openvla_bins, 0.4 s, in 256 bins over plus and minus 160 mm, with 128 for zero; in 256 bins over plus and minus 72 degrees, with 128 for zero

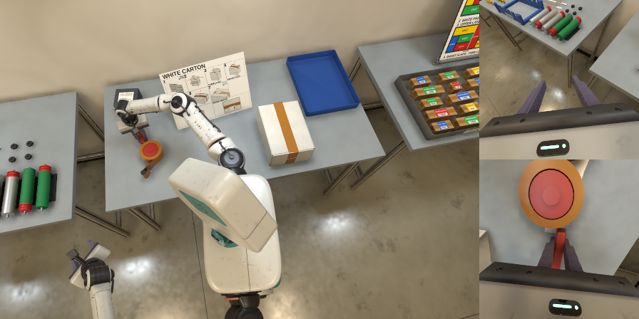R -495 -103 1416, 0 45 90, -93 33 -16, 22. L -571 341 1009, -62 -1 79, 50 -77 38, 70. Base. Camera 1264, 1 -42 -91

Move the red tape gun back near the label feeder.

128 128 128 128 128 128 109 128 128 128 128 128 128 139 128 128 128
